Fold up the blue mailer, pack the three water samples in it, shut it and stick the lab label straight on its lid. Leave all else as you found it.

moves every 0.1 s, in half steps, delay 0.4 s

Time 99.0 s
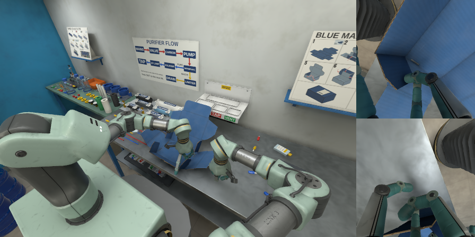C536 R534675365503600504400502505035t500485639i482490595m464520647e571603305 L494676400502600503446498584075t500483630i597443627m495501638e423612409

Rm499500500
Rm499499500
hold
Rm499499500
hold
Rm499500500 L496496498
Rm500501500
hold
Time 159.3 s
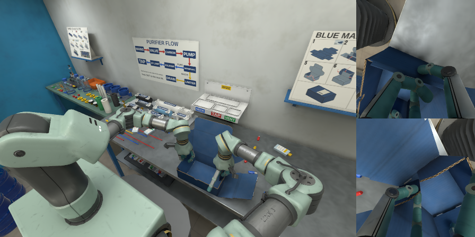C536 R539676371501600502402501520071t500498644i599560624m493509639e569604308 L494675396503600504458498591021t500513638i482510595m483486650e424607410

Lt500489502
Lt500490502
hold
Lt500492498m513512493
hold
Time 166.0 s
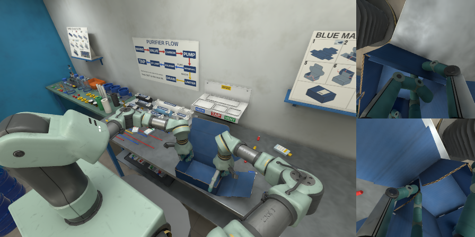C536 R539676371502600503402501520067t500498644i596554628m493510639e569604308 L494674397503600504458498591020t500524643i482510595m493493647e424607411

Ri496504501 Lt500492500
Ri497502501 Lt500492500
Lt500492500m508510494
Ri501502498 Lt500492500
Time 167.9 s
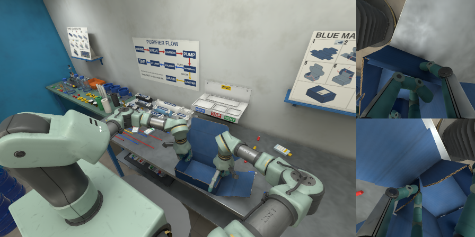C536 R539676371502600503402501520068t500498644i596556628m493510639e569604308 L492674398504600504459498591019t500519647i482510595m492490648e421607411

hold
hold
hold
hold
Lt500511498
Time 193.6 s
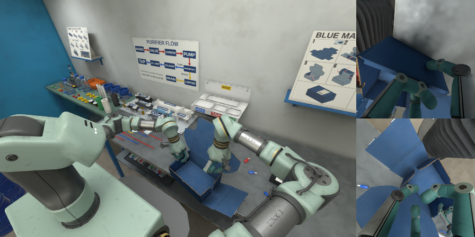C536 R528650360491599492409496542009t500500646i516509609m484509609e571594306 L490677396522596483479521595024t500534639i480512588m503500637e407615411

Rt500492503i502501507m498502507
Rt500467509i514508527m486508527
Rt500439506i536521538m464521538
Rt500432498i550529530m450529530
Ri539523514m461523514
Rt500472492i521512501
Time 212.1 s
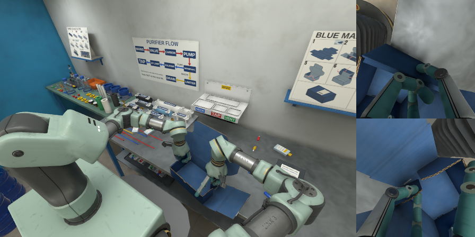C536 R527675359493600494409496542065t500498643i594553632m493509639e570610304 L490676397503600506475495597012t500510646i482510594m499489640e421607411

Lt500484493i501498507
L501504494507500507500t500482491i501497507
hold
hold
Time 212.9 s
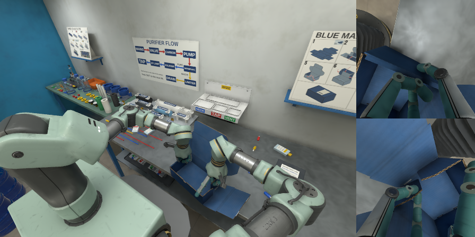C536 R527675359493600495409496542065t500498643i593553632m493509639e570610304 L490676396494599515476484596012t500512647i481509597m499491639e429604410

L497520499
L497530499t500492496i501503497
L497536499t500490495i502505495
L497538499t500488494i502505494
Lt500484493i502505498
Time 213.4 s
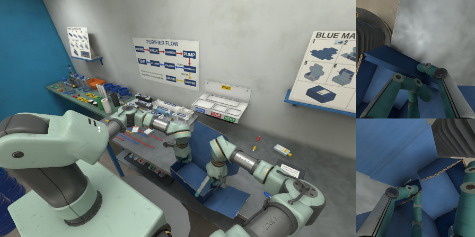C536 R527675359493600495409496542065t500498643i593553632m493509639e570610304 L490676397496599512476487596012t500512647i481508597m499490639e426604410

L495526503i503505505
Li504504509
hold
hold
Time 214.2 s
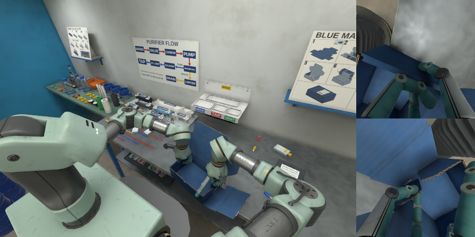C536 R527675359493600495409496542065t500498643i593554632m493509639e570610305 L490677396497599513476487596014t500516648i481511588m500493637e426606410

Li503497513
Li504497513
L493544505
Li507502513
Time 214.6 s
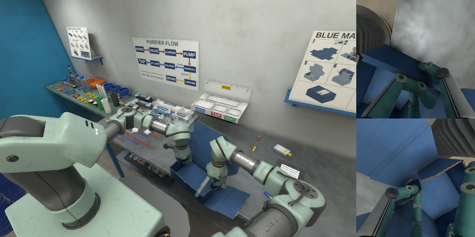C536 R527675359493600495409496542065t500498643i593554632m493509639e570610305 L491678396498599512476488596014t500516649i481511588m500494637e426607410

Li507503511
L491520501496502498500
Lt500498498i501505496m492495506
Lt500511501i500506492m491494504
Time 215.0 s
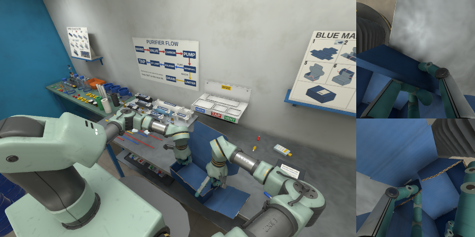C536 R527675359493600495409496542065t500498643i593554632m493510639e570610305 L491681396500600509476491597013t500516648i481507595m501492636e424609410

Li500507488m491494503
Li500506491m492495501
Lt500504500i502505496m491494502
Li503503503m490494502
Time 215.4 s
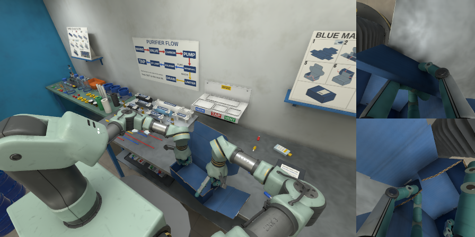C536 R527675359493600495409496542065t500498643i593554632m493510639e570610305 L491681396499600509475491596013t500516648i481507599m501492636e425609410

Lt500502500i505501511m492495502
Lt500503499i504498513
Lt500505499i503495513
Lt500505499i502492512
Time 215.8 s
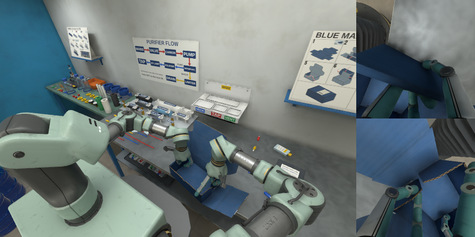C536 R527675359493600495409496542065t500498643i593555632m493510639e570610305 L490684396499600508476492597029t500526649i481513588m491486640e424611410

Lt500504500i501492508
Li499495500
Li498501491
Li498503491
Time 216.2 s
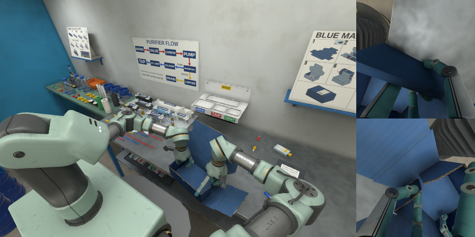C536 R527675359493600495409496542065t500498643i593555632m493510639e570610305 L490684396500600508476492597035t500530649i483511598m483481642e423611410

hold
L499494498
L502480496506500505500
L504462495512500511500
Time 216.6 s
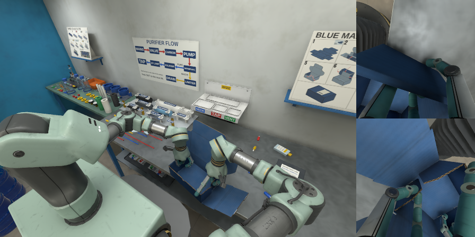C536 R527675359493600495409496542065t500498643i593554632m493510639e570610305 L490684397500600507476493597036t500534649i483504602m483481642e423611410

L505446494510508508500
L503444493503518501500i500500498
L502458492497528492500
L499476491496532488500m499502501
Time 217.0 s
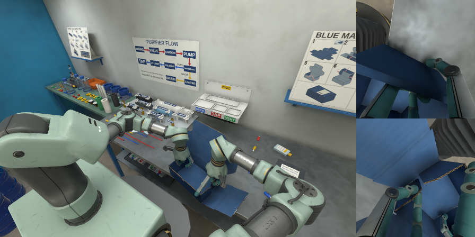C536 R527675359493600495409496542065t500498643i593554632m493510639e570610305 L490684396500600507476493597037t500534649i481506596m483481642e423611410

L497492492497534485500m498504503
L499498491499534484500t500502500
L499500491500526486500t500504499
Lt500505499
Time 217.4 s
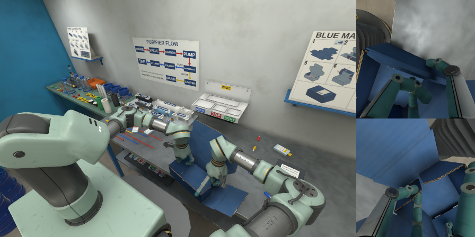C536 R527675359493600495409496542065t500498643i593555632m493510639e570610305 L491675396499599511484489598037t500534649i481507594m483481642e425604411

L501498494t500505499
Lt500505499
Lt500505499
Lt500505499
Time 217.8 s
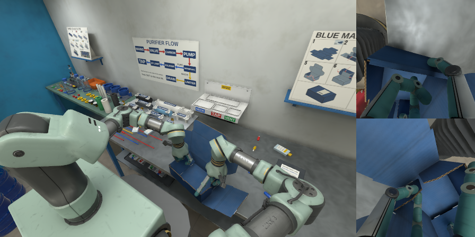C536 R527675359493600495409496542065t500498643i593554632m493510639e570610305 L490675395507599510498490600039t500538649i481507594m481484645e420605412

Lt500504499
Lt500503499m500502501
L497498499m500503501
Lm500503501
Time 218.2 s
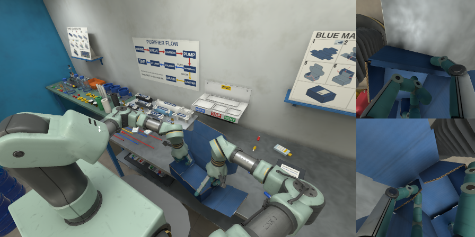C536 R527675359493600495410496542065t500498643i593555632m493510639e570610304 L491675394511599509502490599044t500545648i481507594m481485645e419606412

hold
hold
L499498498m500501500
hold
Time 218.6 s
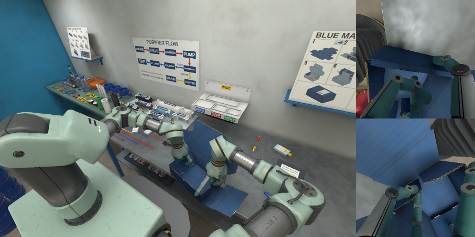C536 R527675359493600495410496542065t500498643i593555632m493510639e570610305 L491675394511599509503490599046t500549647i481507594m480486646e419606412

hold
Lt500500498m508505499
Lt500480499m514509493
Lt500477499m514508493
Lt500478499m514508492
Lt500477496m513508491
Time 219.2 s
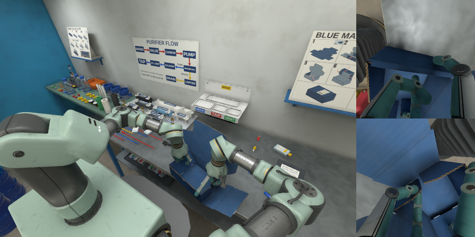C536 R527675359493600495410496542065t500498643i593555632m493510639e570610305 L490675394511599509502490599046t500550646i481507594m480488646e418606412

Lt500478495m512508490
L502500492498502501500t500478494m511508490
Lt500478493m510509489
Lt500478492m509511489
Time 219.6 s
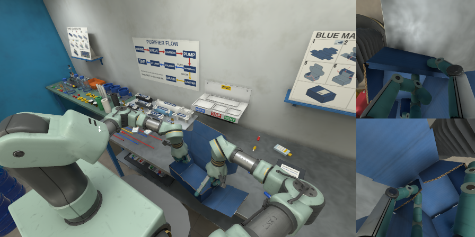C536 R527675359493600495409496542065t500498643i593554632m493510639e570610305 L490675395511599510502490599026t500535647i481507594m493496641e418605412

Lt500478492m509512489
hold
L503500491
hold
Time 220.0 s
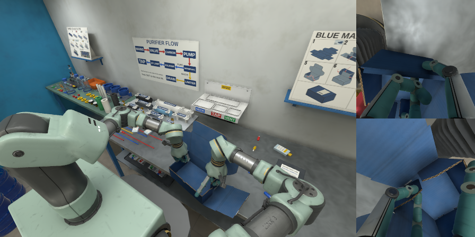C536 R527675359493600494409496542065t500498643i594553632m493510639e570610304 L490675395510599510502490599016t500524646i481507594m500497637e418605412

hold
L502500492494504492500
L502502492491504484500
L500510493491504484500
L500516493
L502524492
L500530490
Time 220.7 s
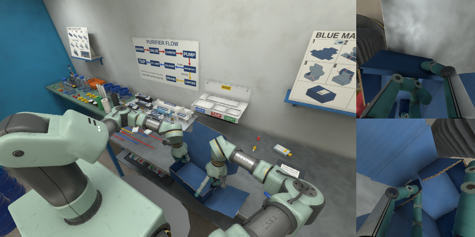C536 R527675359493600494409496542065t500498643i594553632m493510639e570610304 L490675395511599510501490599015t500522647i481507594m499496637e418605412

L502536489
L502540492
L502540492
hold
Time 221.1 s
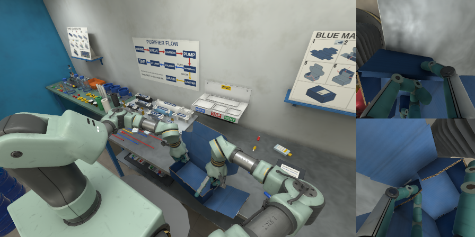C536 R527675359493600495409496542065t500498643i594553632m493510639e570610304 L490675395518598508501492600015t500522647i481507594m499496637e413608412

hold
hold
Lt500511499
hold
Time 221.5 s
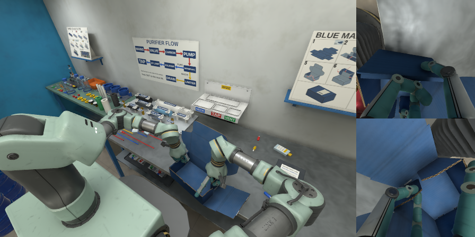C536 R527675359493600495409496542065t500498643i594553632m493509639e570610305 L490676395519598508501492600015t500522647i481507593m498496636e413609412

hold
Lt500505500
Lt500504499
L501536502t500505499
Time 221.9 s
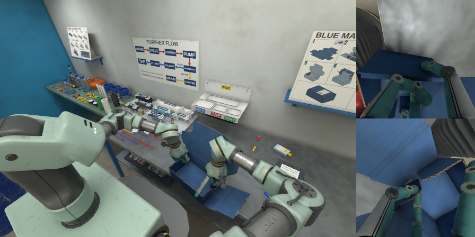C536 R527675359493600495409496542065t500498643i594553632m493509639e570610305 L490676395518598507501492600016t500523646i481507592m498496636e413609412

Lt500505499
hold
hold
L501540502
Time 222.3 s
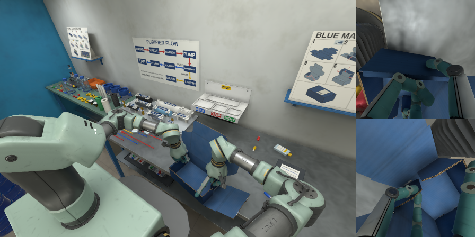C536 R527675359493600495409496542065t500498643i594553632m493510639e570610305 L490676394517598504504495600021t500534646i482510591m499501635e414609412

L501542502
L501546502
L501548502
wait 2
L499552503
L498554501
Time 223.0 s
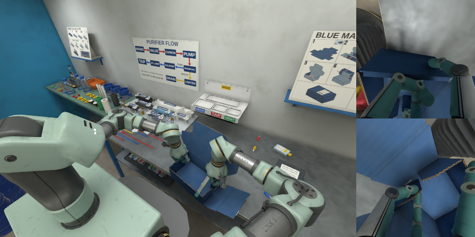C536 R527675359493600495409496542065t500498643i594553632m493509639e570610305 L490676394517598504504495600025t500539645i482510591m499501634e414609412

L498556501
hold
hold
R502500503500500500500 L502502503500500500500
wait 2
L498502501
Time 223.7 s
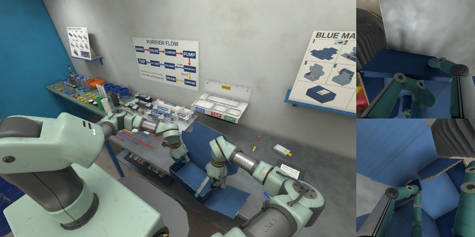C536 R527675359493600495409496542065t500498643i594553632m493509639e570610305 L490676394517598504504496600026t500539645i481510590m499502634e414609412

hold
Lt500502499
R498502497 L494496499t500503498m506506492
L497490499t500504499m507507492
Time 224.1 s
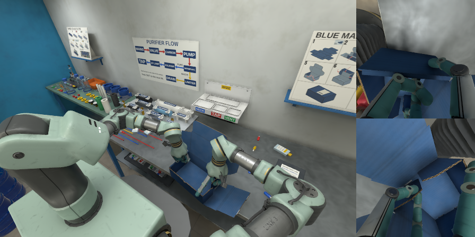C536 R527675360492600494409495542065t500498643i594554632m493510639e570610305 L491676394516599502505497600026t500539645i481508592m503503633e414609412

L497488499t500503499m507506492
Lt500502499m507506492
Lt500501498m507506492
hold
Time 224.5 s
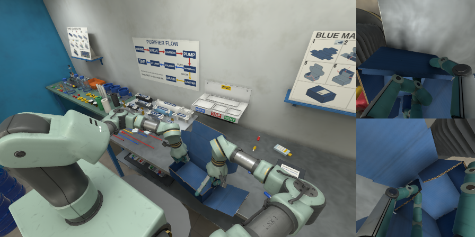C536 R527675360493600495409496542065t500498643i593554632m493510640e570610304 L491676394516599503504496600030t500543643i481507593m503505631e414609412

hold
Lt500500499
Ri501500499 Lt500503499
Ri497497503 Lt500504498
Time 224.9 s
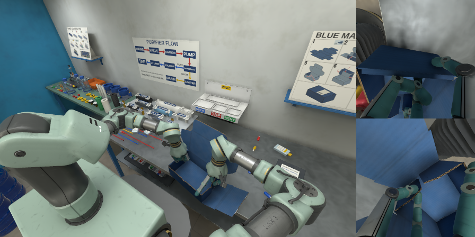C536 R527675360493600495409496542065t500498643i593555632m493510640e570610304 L491675394517599504504496600034t500546642i481507593m504508630e414608412

Lt500504498m507505492
Lt500503498m506506491
Lt500505498m507507490
Ri499498502 Lt500505498
Lt500504498m507506490
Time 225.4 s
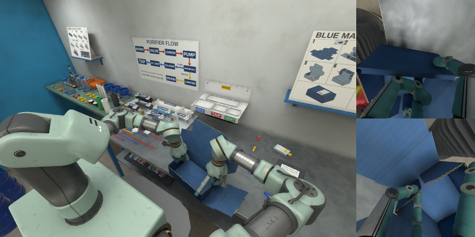C536 R527675360493600495409496542066t500498643i593555631m493510640e570610304 L491675394517599504504496600036t500548641i481507593m505509629e414608412

Lt500504498m507506490
Lt500502498m507506489
Lm507506489
Lm507506489
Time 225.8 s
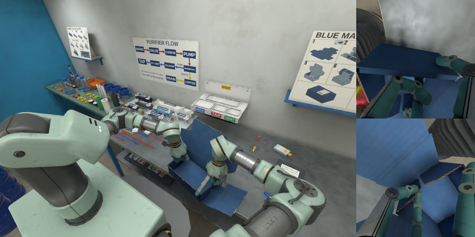C536 R527675360492600495409495542065t500498644i592554633m493510640e570610304 L491675394517599504505496600043t500555638i481507593m507512627e414608412

hold
hold
Lt500487505m494497508
Lt500485504m488494511
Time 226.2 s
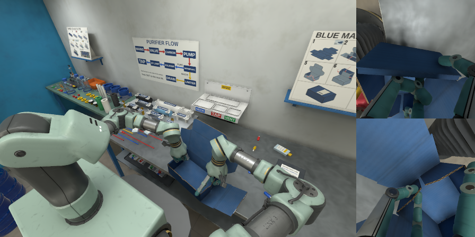C536 R527675360492600495409495542065t500498644i592554632m493510640e570610305 L491675394517599504505496600046t500558636i481507593m507513625e414608412

Lt500483502m488494511
Lt500478498m487494510
Lt500478497m487495508
Lt500479496m491498506
Lt500479495m497502503
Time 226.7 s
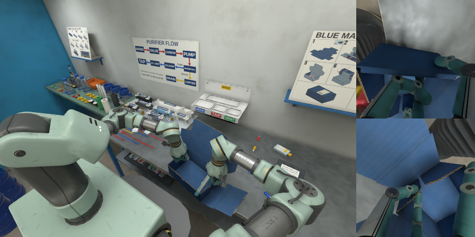C536 R527675360493600495409495542065t500498644i593554632m493510640e570610304 L490675394517599504504495600037t500549640i481507593m501510632e413608412

Lt500479494m505506499
hold
Lt500495499m505503501
Lt500497497m507504500
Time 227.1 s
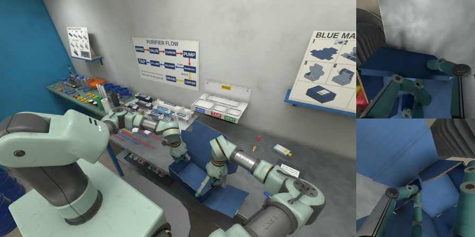C536 R527675359493600494409496542065t500498643i594552632m493510640e570610304 L490675395517599504503495600029t500535640i481506593m488504641e413608412

Lt500499497
Lt500500497m506504499
Lm504503500
Rt500509493i501503498 Lt500496497m502501500
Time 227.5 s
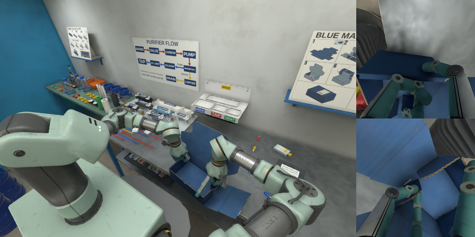C536 R527675359493600494409496541065t500498643i594552632m493509640e570610304 L490675395517599504504495600022t500525639i481507593m489505644e413608412

Rt500514488i496499503
Rt500518486
Rt500521483i494498505
Rt500521483i495499504
Rt500521481i496499503
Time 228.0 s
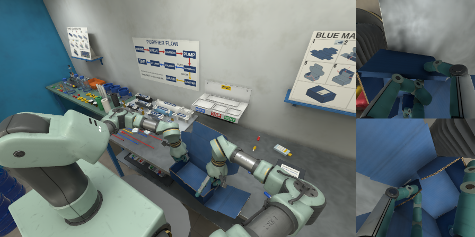C536 R527675359493600494409496542065t500498643i594552632m493509640e570610304 L490675394517598504504496600024t500528638i481507593m490507647e413608412

Rt500521481
hold
hold
hold
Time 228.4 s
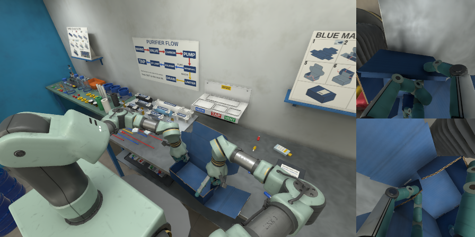C536 R527675359493600495409496542065t500500642i594553631m493511640e570610304 L490675394517598504504496600023t500527637i481507593m490507647e413608412

R499500498501512497500
R499500498501522497500
R500500500499532496500
R500500500501536494500
R501500502501538494500
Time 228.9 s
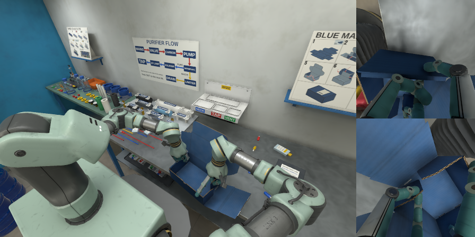C536 R527675359493600495409496542066t500501641i595554631m493512639e570610304 L490675394517598504504496600023t500527637i481507593m490507647e413608412

R500502500501538494500
R500502500
hold
R500500500501510497500
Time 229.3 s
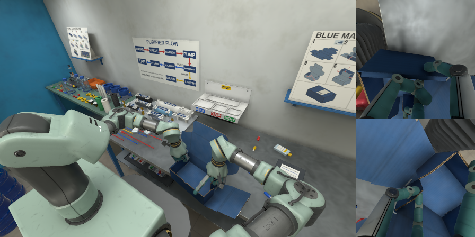C536 R527675359494600496416497555067t500501640i596553630m493512639e570611304 L490675394517598504504496600023t500527637i481507593m490507647e413608412

Rt500506497 Lt500495501m498498499
Rt500509495 Lt500491498m493496500
Rt500513491 Lt500487496m493496500
R501502502t500517488i493500505 Lt500487494m495497499
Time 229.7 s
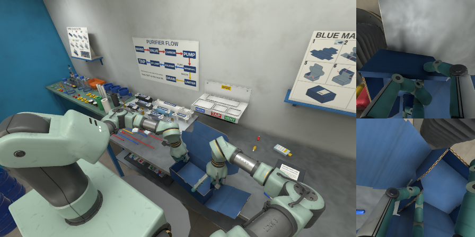C536 R527675359494600497424498565069t500502640i597552629m494514639e570613303 L490675394517598504504496600024t500527637i481507593m490507647e413608412

Rt500519486 Lt500489495m500500498
Lt500493496m506504497
hold
hold
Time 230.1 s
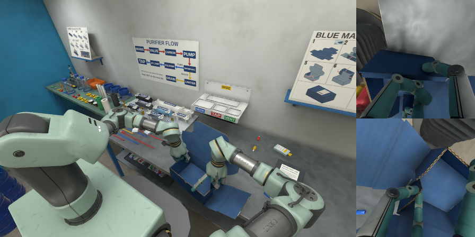C536 R527675359494600497425498566067t500500642i597552630m494512639e570613303 L490675395517598504504495600024t500523638i481507593m483502647e413608412

hold
hold
hold
R500502500501500497500 L500498493498498501500
